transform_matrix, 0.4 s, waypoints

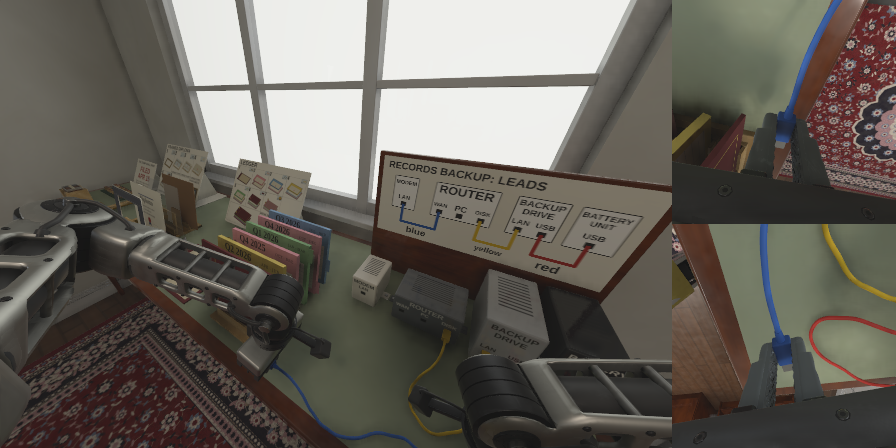R 270 -147 69, -2 -31 -95, 100 -7 0, 15. L 316 237 69, 5 27 -96, -99 17 0, 15. Base. Camera 125 30 523, 82 29 -50, 33 -94 0
right matrix: 0.063 0.998 -0.017 0.270 0.950 -0.065 -0.306 -0.147 -0.306 0.003 -0.952 0.069; gripper: 0.015
left matrix: -0.163 -0.985 0.049 0.316 -0.948 0.170 0.270 0.237 -0.275 -0.003 -0.961 0.069; gripper: 0.015
base: 0.000 0.000 0.000

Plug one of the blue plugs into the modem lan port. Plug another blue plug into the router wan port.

right matrix: -0.333 0.936 0.112 0.335 0.889 0.352 -0.294 -0.118 -0.315 0.002 -0.949 0.077; gripper: 0.000
left matrix: -0.576 -0.799 0.173 0.376 -0.767 0.602 0.223 0.200 -0.283 -0.004 -0.959 0.078; gripper: 0.000
